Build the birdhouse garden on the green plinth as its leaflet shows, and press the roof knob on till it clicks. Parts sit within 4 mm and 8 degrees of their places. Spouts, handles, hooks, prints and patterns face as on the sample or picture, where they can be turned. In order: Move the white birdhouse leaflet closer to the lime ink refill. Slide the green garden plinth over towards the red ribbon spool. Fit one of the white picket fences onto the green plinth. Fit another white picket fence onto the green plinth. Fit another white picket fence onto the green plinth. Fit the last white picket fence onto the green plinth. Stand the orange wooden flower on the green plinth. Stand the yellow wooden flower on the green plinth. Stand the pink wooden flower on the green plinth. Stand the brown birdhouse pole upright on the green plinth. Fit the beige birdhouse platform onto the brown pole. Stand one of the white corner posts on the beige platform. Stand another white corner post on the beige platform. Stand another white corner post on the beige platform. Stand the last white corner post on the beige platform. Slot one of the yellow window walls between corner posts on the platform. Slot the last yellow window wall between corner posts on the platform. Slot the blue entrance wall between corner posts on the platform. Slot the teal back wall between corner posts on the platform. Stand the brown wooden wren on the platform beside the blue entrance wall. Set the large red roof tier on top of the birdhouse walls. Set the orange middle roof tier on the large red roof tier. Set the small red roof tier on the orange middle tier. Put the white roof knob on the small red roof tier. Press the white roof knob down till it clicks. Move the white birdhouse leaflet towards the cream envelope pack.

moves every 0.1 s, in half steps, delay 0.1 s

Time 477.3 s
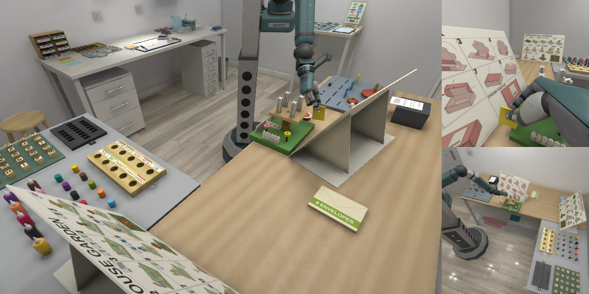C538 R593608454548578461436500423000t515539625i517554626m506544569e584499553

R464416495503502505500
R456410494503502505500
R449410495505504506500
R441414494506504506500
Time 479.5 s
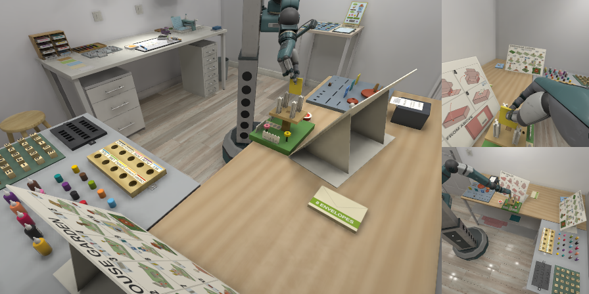C538 R566582452538583459430497429000t515539625i517554626m506544569e573483562

R499504502
R497504501
R499506502
R500508500502500501500
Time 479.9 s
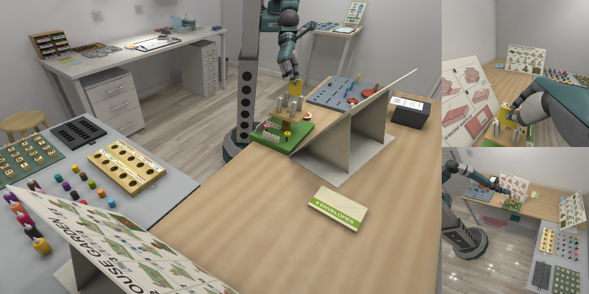C538 R565583452538583459430497429000t515539625i517554626m506544569e573483562

R503512497505496504500
R506518494510492507500
R504530495508492507500
R503542499
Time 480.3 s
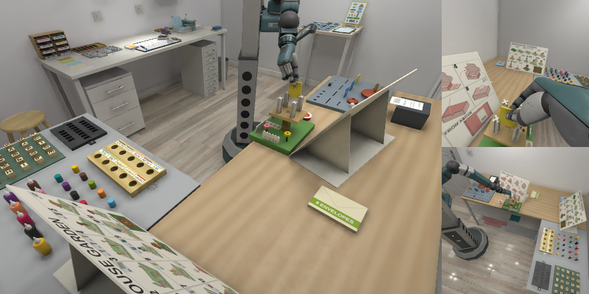C538 R566586452537586464433498426000t515539625i517554626m506544569e573486560

R500546500
R500546500
R500536500
R500524500
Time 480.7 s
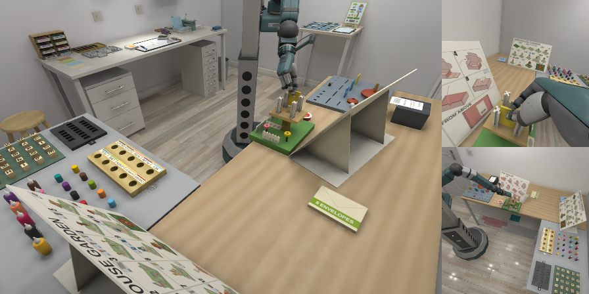C538 R566596452537586465434498425000t515539625i517554626m506544569e573492556

R499512502
hold
hold
hold
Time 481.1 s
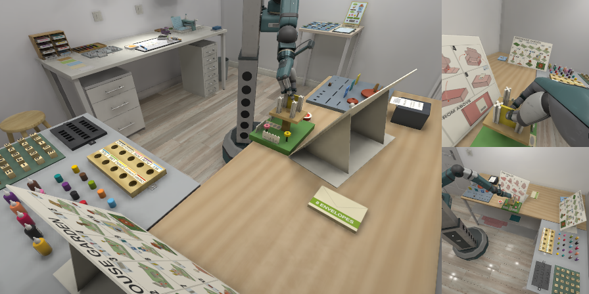C538 R566598452537586465434498425000t516539625i517554626m506544569e573493556

hold
R500500500t501502499i500498499
Rt499500500i500499500
Rt500498500i500502500
Rt500496500i500504500
Rt500492500i499508500m500500501
Ri499507500m500500502
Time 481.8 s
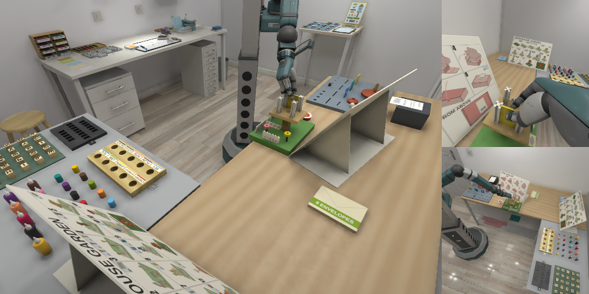C538 R566598452537586465434498425000t516536625i517557626m506544569e573493556

R500498500t500496500i499504500m500499503
Rm500500502
R500496500m500500502
R500482500m500500502
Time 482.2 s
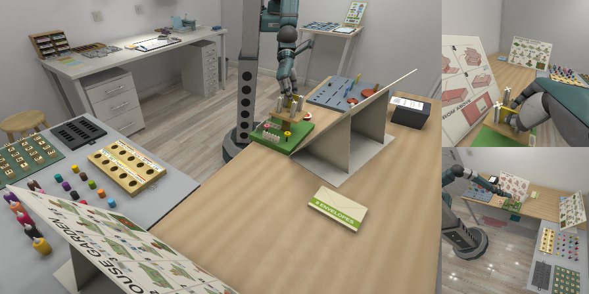C538 R566598452537586465434498425007t516531625i516562626m506543572e573493556

R503466503m500500502
R517462514501496503500
R536466526501492504500
R557482545503486505500
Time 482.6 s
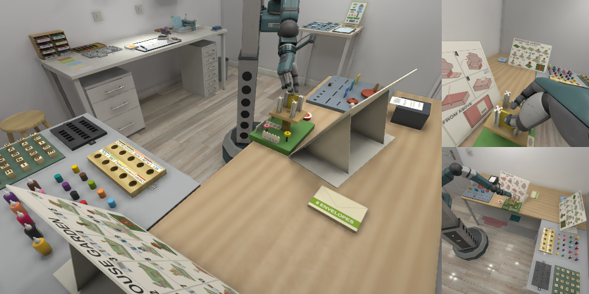C538 R568591454537587466435498424007t516531625i516562626m506543574e574486559

R574494559504482508500
R582502566505478510500
R583506568505476510500
R585508569505476510500
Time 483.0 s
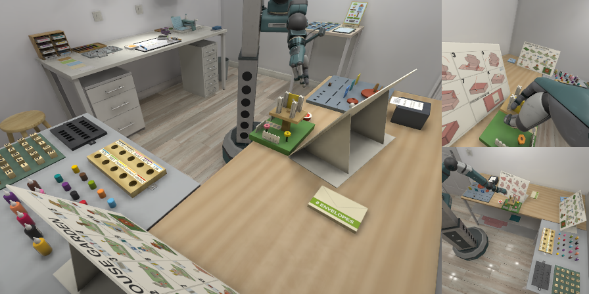C538 R583590466536590473447496416007t516531625i516562626m506543574e581478565

R587508569504476508500
R587508571504476508500
R585508571503474509500
R585508571503472509500
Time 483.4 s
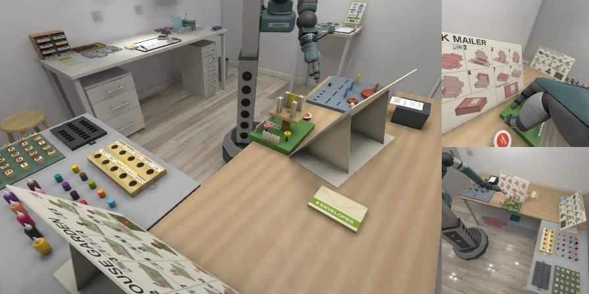C538 R600592482533592481462495407007t516531625i516562626m506543574e588473569

R587508571503472509500
R587510571503472509500
R587510571503472509500
R587512571503470509500
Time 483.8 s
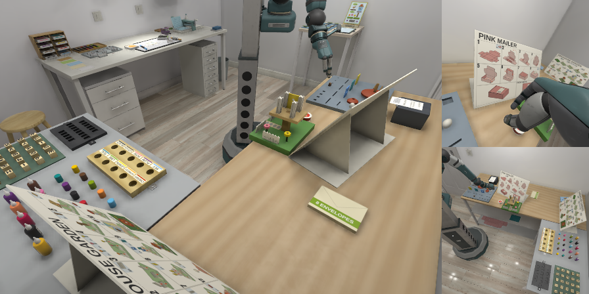C538 R617594497529595490483495402007t516531625i516562626m506543574e596469574

R587512571501470509500
R587514571501468509500
R586516573501468509500
R584518573501466509500
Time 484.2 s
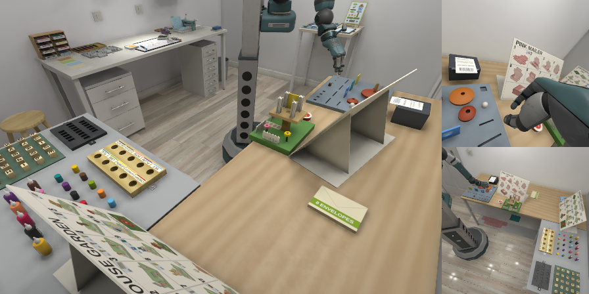C538 R634597512524597497506495400007t516531625i516562626m506543574e605468578

R586520573500466508500
R586522573500466508500
R586526573500466508500
R587526571500464508500
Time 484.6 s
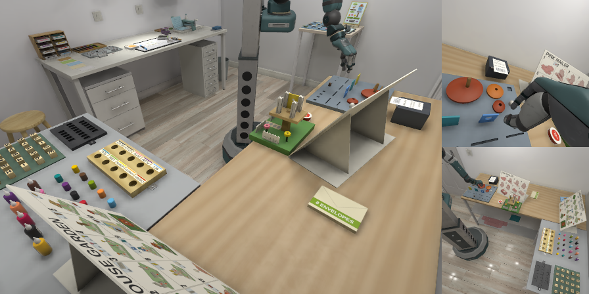C538 R651601527517598501531496405007t516531625i516562626m506543574e615470581

R585526571500464508500
R584528573500464508500
R583528575498464508500
R583528575498464508500
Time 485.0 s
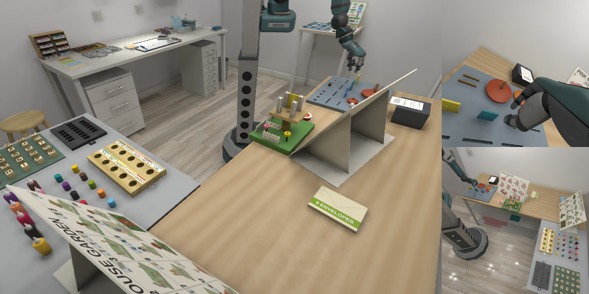C538 R668607542510599504555498416007t516531625i516562626m506543574e626473585

R582528572498466508500
R572530565498470506500
R558528554497476503500
R539526537499484502500
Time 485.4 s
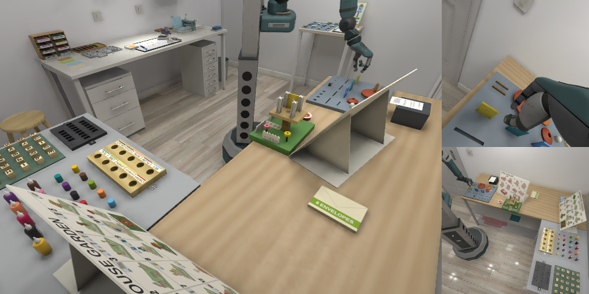C538 R683614556503600503573500431007t516531625i516562626m506543574e636478589

R521522521499492502500
R510516509500496500500
R505508504
R503502503
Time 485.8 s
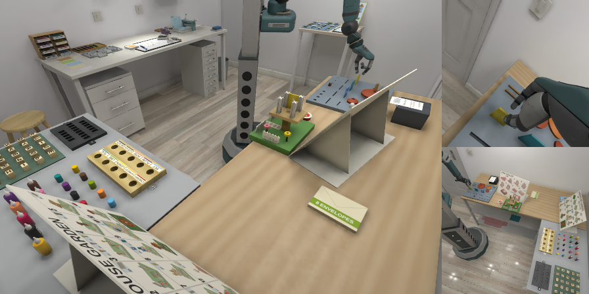C538 R687618559502600503577500436007t516531625i516562626m506543574e639481590

hold
hold
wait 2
R498510499
R496518499499498502500
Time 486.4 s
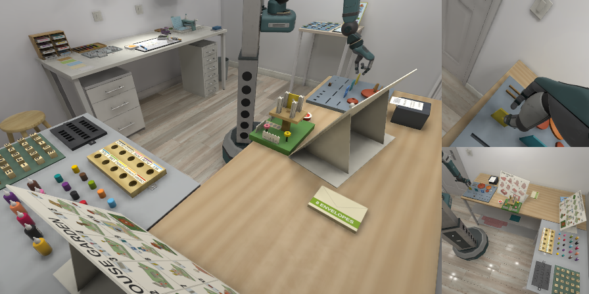C538 R687618560502600503577500436007t516531625i516562626m506543574e640482590

R498520499
R498516499
hold
R500502500
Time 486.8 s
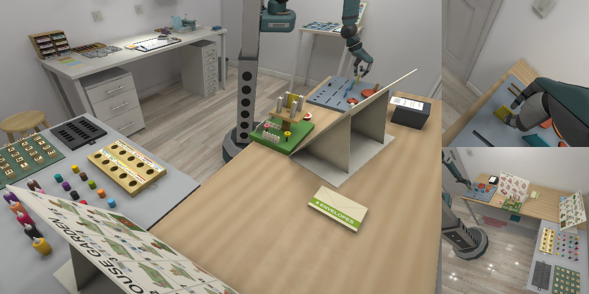C538 R686622560501600503577501437007t516531625i516562626m506543574e641484588

hold
hold
Rt499506500i500495500
hold
Ri501494500
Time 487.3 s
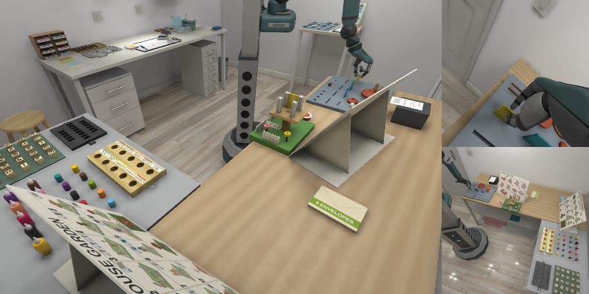C538 R686622560502600503577501437002t515535625i516559626m506543574e641485589

Rt500505500i501494500
Rt500505500i500494500
Rt500505500i500494500
Rt500502499i500496499
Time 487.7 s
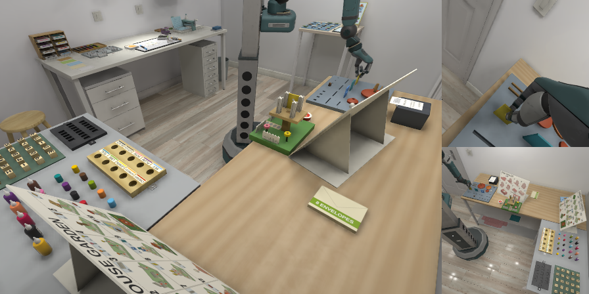C538 R687622560502600503577500437000t515538625i516554626m506543574e641484589

Rt501504498i501495498m500500498
Rm500500497
Rt501505498m500500497
Rm500500497
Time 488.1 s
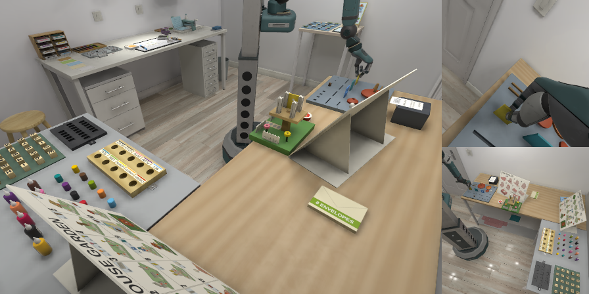C538 R686622560502600503577501437000t515538624i516554626m506543572e641485589

R500492500
R500480500
R500472500t500504499m500500498
R500476500
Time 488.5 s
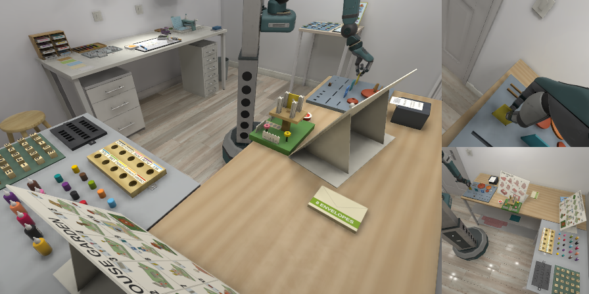C538 R687618560502600503577500437000t515539624i516554626m506543569e640482590

R500482500
R500490500
R500494500
R500498500
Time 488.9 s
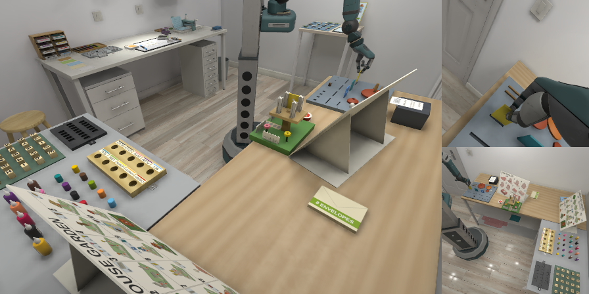C538 R686616560502600503577500437000t515538624i516554626m506543568e638480591

hold
hold
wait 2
R497480495500502500500
R489460488500504500500
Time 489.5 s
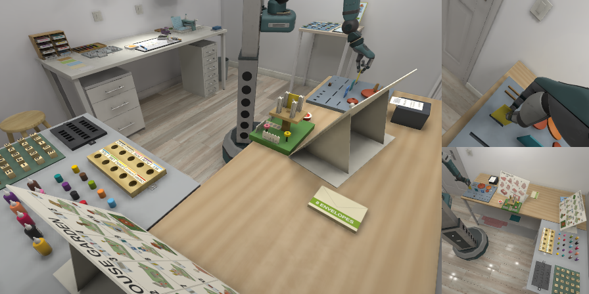C538 R686614559502600503577500436000t515538624i516554626m506543568e637479591

R472450470500508500500
R456452448498514499500
R442456431500520500500
R432460424500522500500
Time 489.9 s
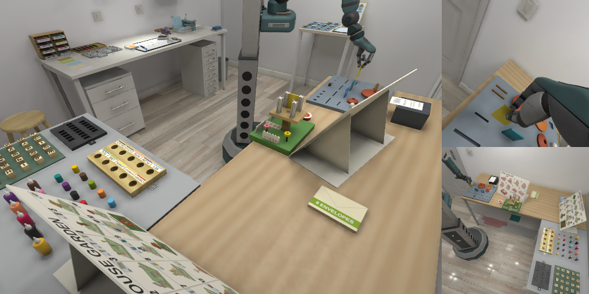C538 R678604550502600502571500429000t515538624i516554626m506543568e628471590

R427466420500524500500
R425474418499524502500
R423488417499524502500
R420498414499524502500
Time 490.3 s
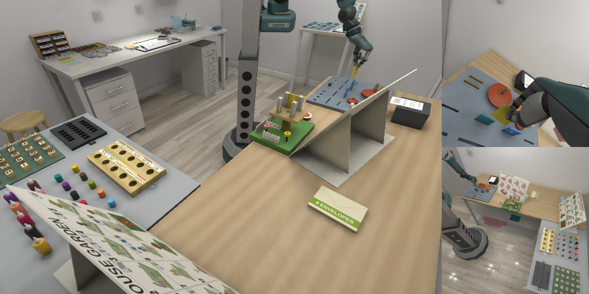C538 R663599533502600502557500418000t515538624i516554626m506543568e618468586

R421514417499522502500
R425526420497522501500
R430540430497518501500
R440550443497516501500
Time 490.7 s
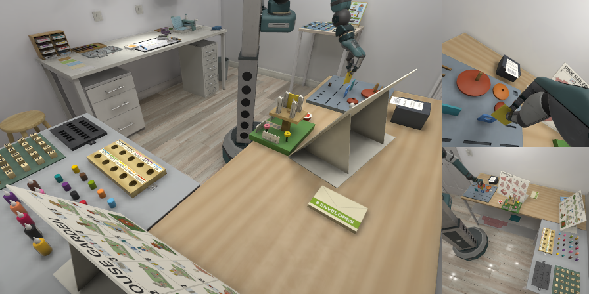C538 R648604517502600501544500410000t515538624i516554626m506543568e613473576

R461556465500510500500
R479558481500506500500
R490552493
R496542499
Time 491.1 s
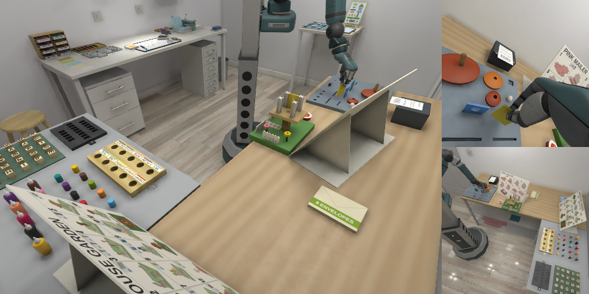C538 R643616512502600501539500408000t515538624i516554626m506543568e613482568

R498526499499504497500
R499514497502510494500
R499504496504516489500
R497502495503524484500
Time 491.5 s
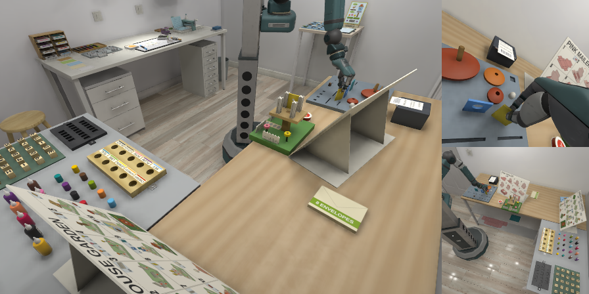C538 R643619511506600502533500405000t515538624i516554626m506543568e613485566

R497502495504528480500
R495502494505530478500
R495502496503530478500
R495502496503530476500
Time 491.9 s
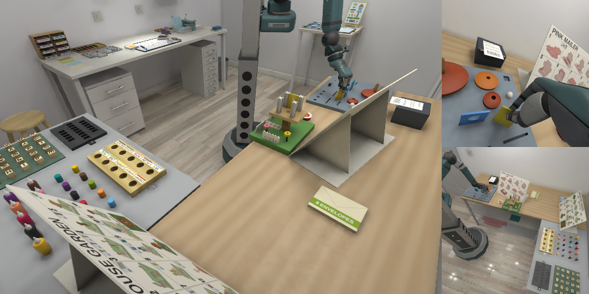C538 R643619510522597502512499401000t515538624i516554626m506543568e612486565

R495502496501530475500
R495502494500528475500
R495502496498528474500
R494502498498526474500
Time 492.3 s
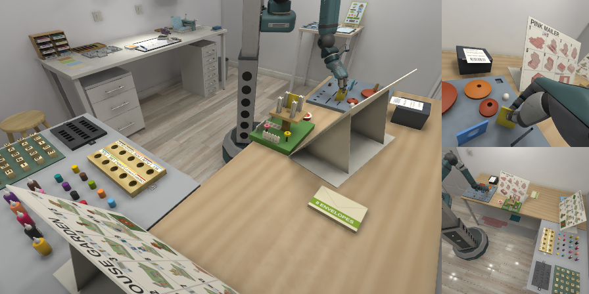C538 R642620509540592495490499400000t515538624i516554626m506543568e612488563

R494502498496524474500
R495504496495522475500
R496504499496516480500
R496502499498512487500
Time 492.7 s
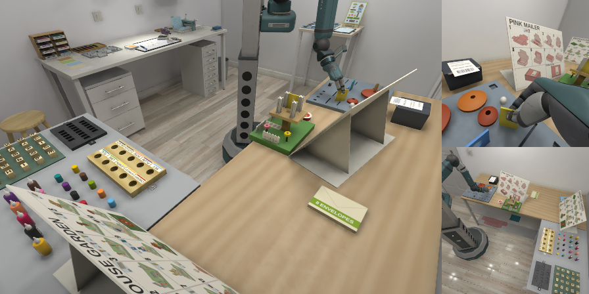C538 R642620508554583486475500403000t515538624i516554626m506543568e612492561

R497502501498506493500
hold
R500500500
hold
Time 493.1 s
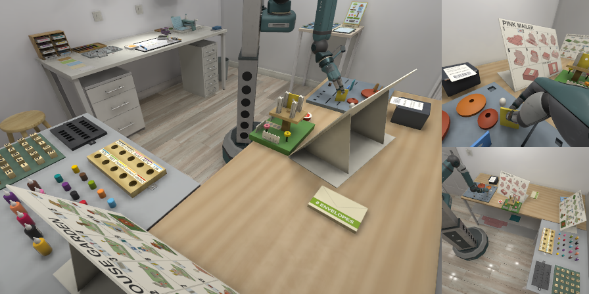C538 R642620508556581484472500404000t515538624i516554626m506543568e612492561

hold
hold
R500484500
R499466497
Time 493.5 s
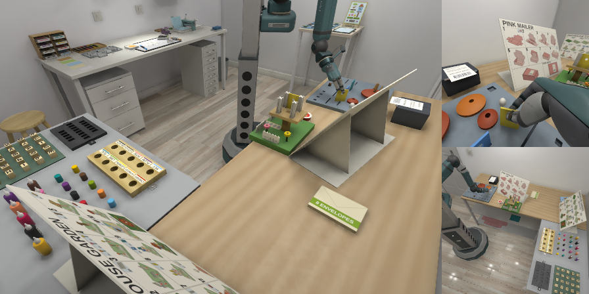C538 R642619508556581484472500404000t515538624i516554626m506543568e611491561

R490454491500502500500
R479452479500506500500
R460452462502510501500
R443456448501514503500
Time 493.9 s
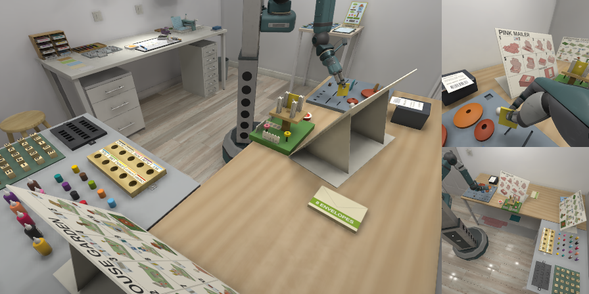C538 R637609504555582482468500405000t515538624i516554626m506543568e607483565

R431458440499514502500
R425458439499516502500t502504499
R423458438501516503500
R423458438501514504500
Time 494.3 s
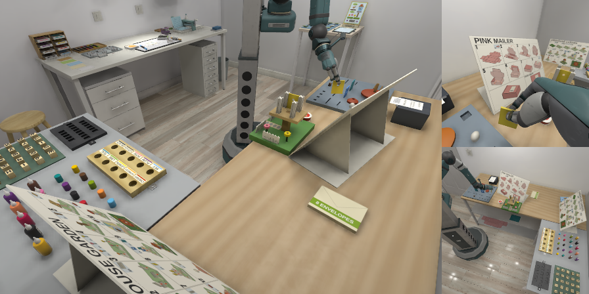C538 R622600491551582476458500409000t515538624i516554626m506543568e598478566

R422460440501514504500
R421460439501514503500
R421460439501514503500
R419460439499514502500
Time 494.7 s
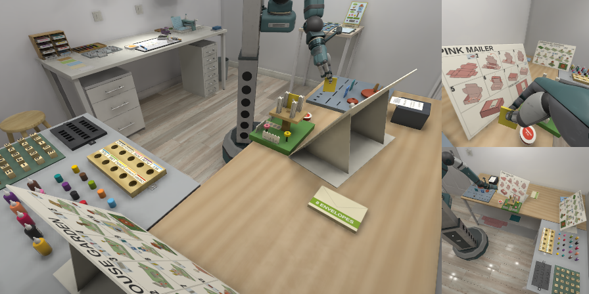C538 R607592478547584472449500414000t515538624i516554626m506543568e590476567

R419460439499512502500
R419462439501512504500
R419464439501512503500
R419466439501512503500
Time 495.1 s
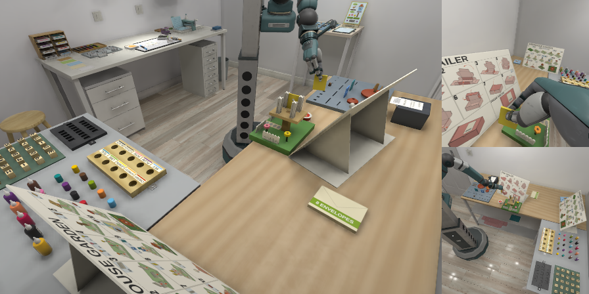C538 R590584465543585468441499419000t515538624i516554626m506543568e583476566

R419470439501510503500
R417474438499510504500
R415480438499510502500
R419486439501510503500
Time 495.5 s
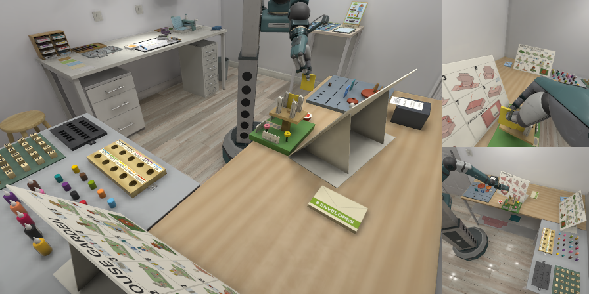C538 R573578451539586466435499424000t515538624i516554626m506543568e576481563

R426492447501508503500
R436500457499508502500
R456508474
R473512485
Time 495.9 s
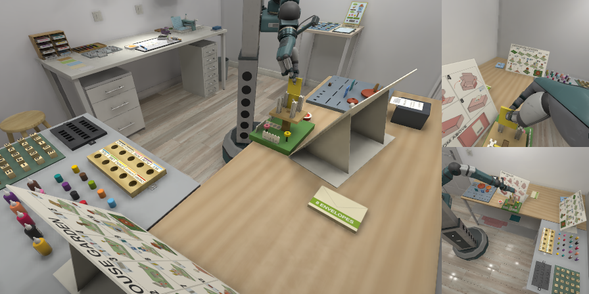C538 R560578442536586465432499427000t515538624i516554626m506543568e571489558

R487510494
R492506498
R496502499500500500500
hold
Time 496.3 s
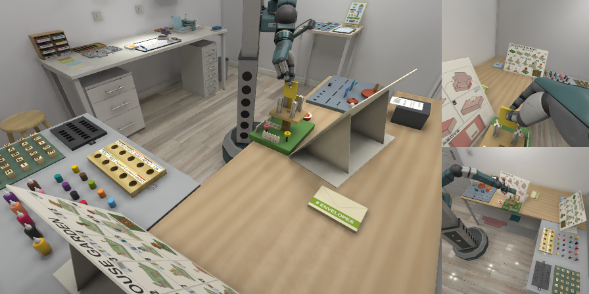C538 R558579441536586465431498427000t515538624i516554626m506543568e570491557

hold
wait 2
R498504506492504498500
R495510509485506495500
R495512509489506496500
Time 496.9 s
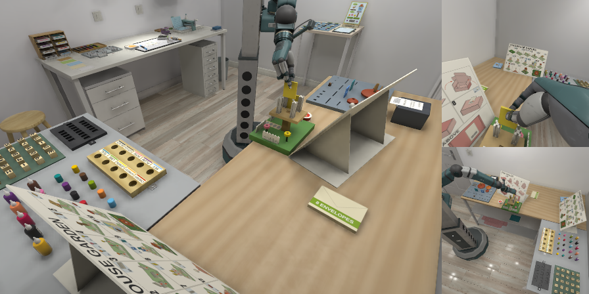C538 R558580441536585461430497429000t515538624i516554626m506543568e570491558

R497510503496502499500
R498506499
R498504499
R499504502
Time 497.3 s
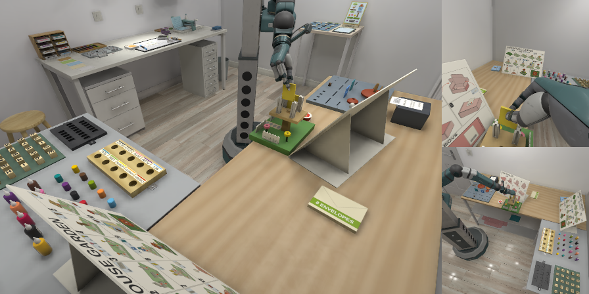C538 R557582442536583457429495430000t515538624i516554626m506543568e570491557

R499506502
R500506500
R500508500
R503512497505494506500
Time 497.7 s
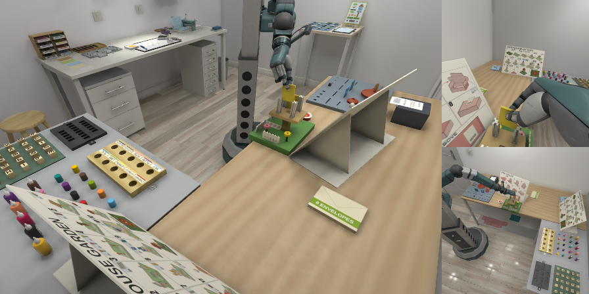C538 R557583442536583458429495430000t515538624i516554626m506543568e570492557

R506518494510490509500
R504530495
R501542498
R500548500
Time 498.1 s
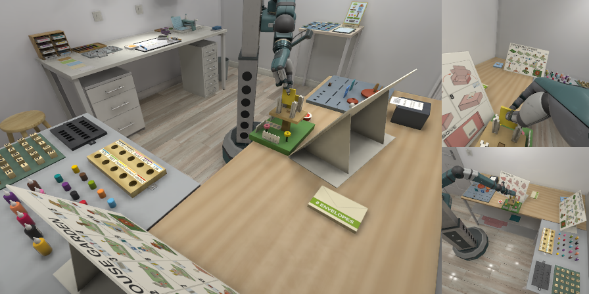C538 R558589441534586463432495427000t515538624i516554626m506543568e570497555

R501544498500500500500
R500536500
R500524500
R500510500
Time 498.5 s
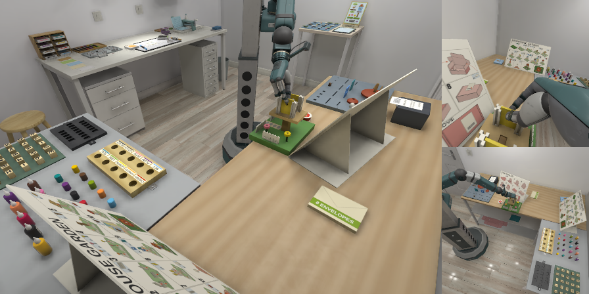C538 R558597441534586463432495427000t515538624i516554626m506543568e569502553

hold
Rt500504499
hold
hold
Rt500502499i500498499
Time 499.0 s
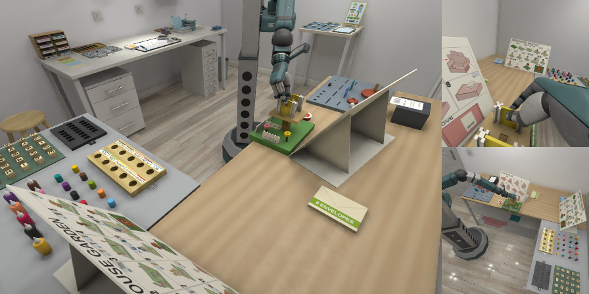C538 R558598441534586463432495427000t516538624i516554626m506543568e569502553

Rt501500500i500499500
Rt500498500i500502500
Rt500496500i500504500
Rt499492500i499509499m500500502
R500498500t500494500
